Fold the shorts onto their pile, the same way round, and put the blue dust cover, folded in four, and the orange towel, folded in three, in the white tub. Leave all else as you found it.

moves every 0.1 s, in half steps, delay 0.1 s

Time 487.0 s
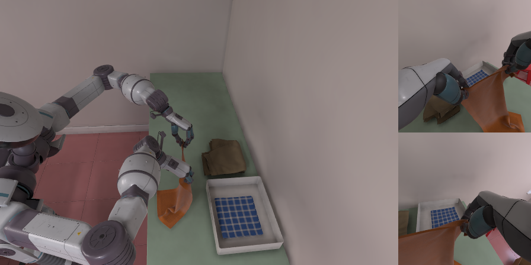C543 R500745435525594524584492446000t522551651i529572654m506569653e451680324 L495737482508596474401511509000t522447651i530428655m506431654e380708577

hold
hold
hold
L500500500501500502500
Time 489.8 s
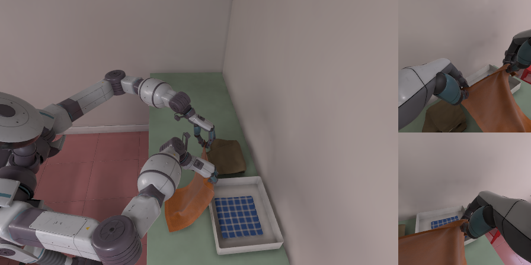C543 R529747437528593525583489445000t522551651i529572654m506569653e455684330 L524740485510596475401513509000t522447651i530428655m506431654e398709567

R536504504501500497500 L537506506
R537500506 L538500505
R538502505 L538502504501500497500
R538502504501500497500e505500520 L536504504
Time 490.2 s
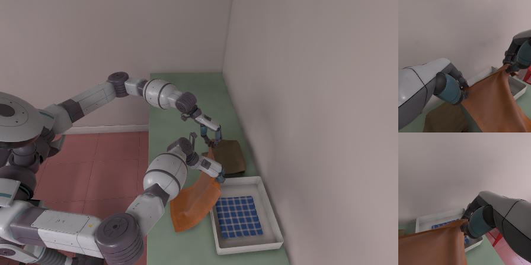C543 R537747438530592525583488445000t522552651i529572654m506569653e456686333 L532740485512596475401515509000t522447651i530428655m506431654e403710563

R534500505e504498516 L534502505
R529500504 L530498505501498497500
R521502503499500498500 L524500504
R516500501 L516500501
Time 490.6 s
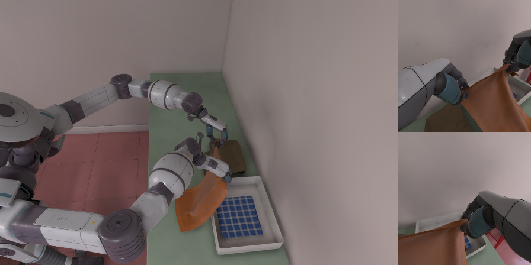C543 R544747439530592525583488445000t522552651i529572654m506569653e457687336 L539740486513596475402515509000t522447651i530428655m506431654e408710559

R509500500 L508500503499500498500
hold
L500498500
hold
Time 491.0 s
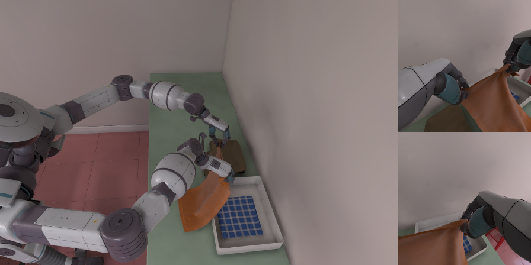C543 R547747439531592525583487445000t522552651i529572654m506569653e457687337 L542741487514596475402516509000t522447651i530428655m506431654e409711558

hold
R500500500
hold
hold
hold
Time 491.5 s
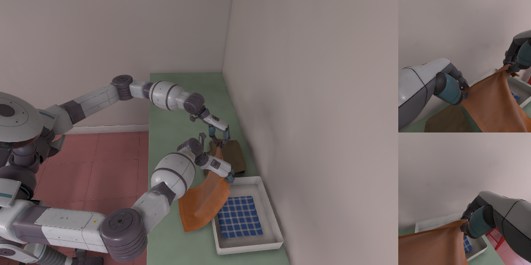C543 R547747439531592525583487445000t522552651i529572654m506569653e457687337 L542740487514596475402516509000t522447651i530428655m506431654e409711558

hold
hold
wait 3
R494502496 L492502497
R485504492500498500500 L485504492
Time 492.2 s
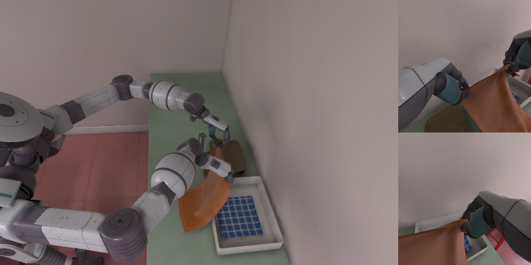C543 R547747439531592525583487445000t522552651i529572654m506569653e457687337 L542740487514596475402516509000t522447651i530428655m506431654e409711558

R476506488501498502500 L476508488501500502500e487494511
R470508484501498502500 L468508485502500504500
R465512484499496503500e492494475 L462512483
R462516486499496503500 L461516484501500502500
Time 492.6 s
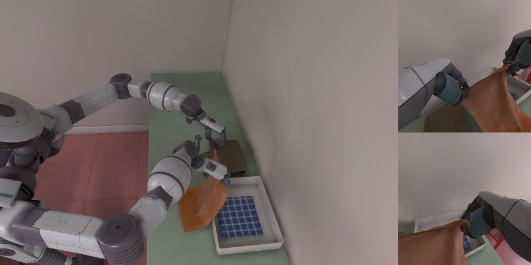C543 R541749436530592525584488447000t522552651i529572654m506569653e456688333 L536742484513596476402515508000t522447651i530428655m506431654e407710560

R459518489499496503500 L457518490
R458522492498494501500 L456522493
R459520494499494498500 L459520494500498500500
R459522494501494497500e494504479 L459522494499498498500
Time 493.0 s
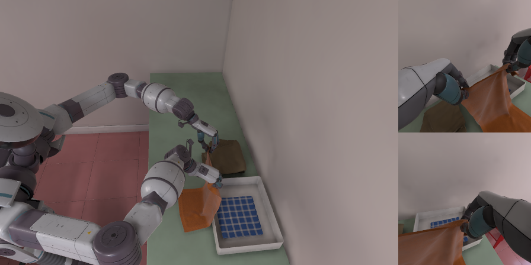C543 R532753434529592526586487450000t522552651i529572654m506569653e455688327 L527746482513596476401515508000t522447651i530428655m506431654e402711564

R459526494501494497500e494504479 L458524492500498496500
R462526495498494496500e495508482 L460526496
R462528496498494496500e496512484 L460528496499500498500
R464528496500494496500e496512484 L462530496499498498500
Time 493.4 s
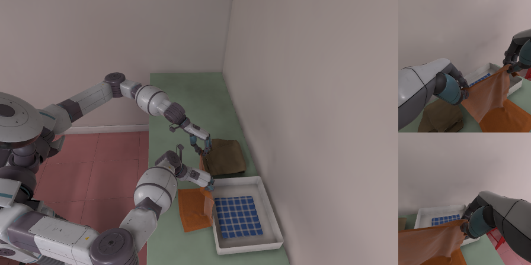C543 R523758433530591527587485454000t522552651i529572654m506569653e454690323 L518751480516596477402518507000t521447651i530428655m506431654e396714569

R464532496501494497500e496514484 L464534496500498496500
R466534495499494498500e498514487 L464534496
R469530496498494496500 L466528495500500496500
R466534495498494496500 L464536496501498497500
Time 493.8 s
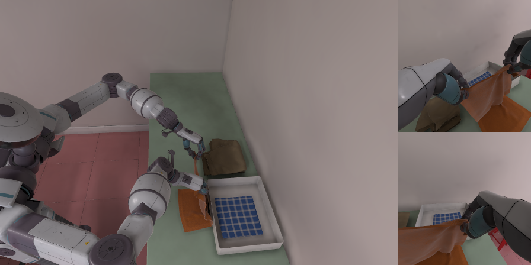C543 R516765432531591528589482458000t522552651i529572654m506569653e453692320 L511758479519595477402521505000t521447651i530428655m506431654e390717572

R467532496500494496500 L466534495501498497500e477510512
R468534494500494496500 L466534495498498496500e475510513
R468536494498494496500 L467536496498498496500
R467536496499494498500 L466538495501498497500
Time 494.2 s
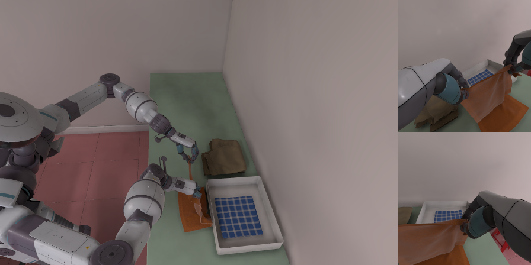C543 R509772431533590529590479462000t523552651i529572654m506569653e452696317 L503766479522595477403524503000t521447651i530428655m506431654e384720575

R470532497500494496500e499514494 L467532496501498497500
R467536496500494496500e499514494 L465534497500498496500
R467534496500494496500e499518494 L464534496500498496500
R466532495497494495500 L464534496500498496500
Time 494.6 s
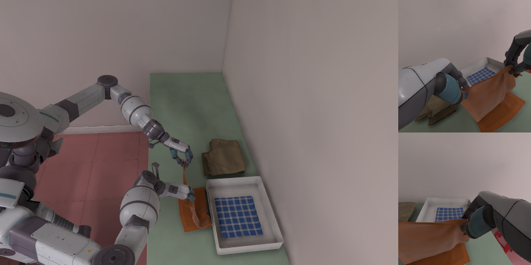C543 R502780430535589530591476466000t523552651i529572654m506569653e452701316 L496773478526594478404527502000t521447651i530428655m506431654e380724577

R468534494499494494500 L464534496499498494500
R469534496498494492500 L466534495500498491500
R467534496498494492500e503522501 L466534495500498491500
R467532496498494492500e503516501 L464534496501498493500
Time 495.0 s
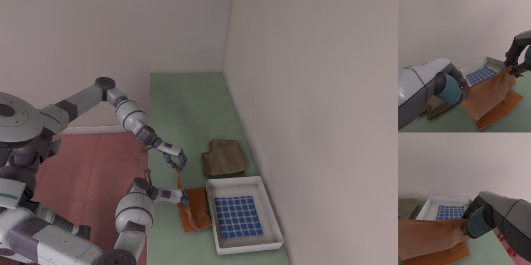C543 R495787429538587530591470471000t523552651i529572654m506569653e452706315 L489781477531592478405532500000t521447651i530428655m506431654e374729579

R467532496498494492500e502520499 L464534496501498493500
R467532496498494492500e501528502 L464532496501498493500
R466534495498494492500e501528502 L463534494499498494500
R469532496500494491500 L464534496498498492500
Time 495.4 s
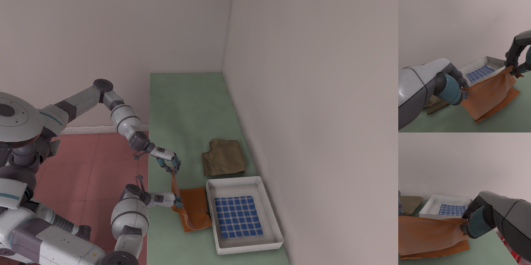C543 R488794429542585531590464475000t523552651i529572654m506569653e453711315 L481788476537591479407537499000t521447651i530428655m506431654e369734580

R467534496499494494500e496546493 L464534496500498491500
R469534496498494492500e492560484 L464534496501498493500
R469532496498494492500 L466534495501498493500
R468530494500494491500 L466534495500498491500
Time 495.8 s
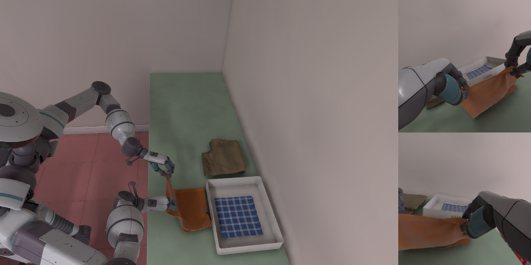C543 R481801428546583532589459480000t523552651i529572654m506569653e452720314 L474795475542588479410543497000t521447651i530428655m506431654e363739581

R467532496500492491500e490546489 L464536496500498491500
R469532496497492490500e484562486 L465534497500496491500
R469532496496494488500e487558491 L465534497499496489500e481522498
R469532496498494487500e485556492 L463536494499498489500e481522498
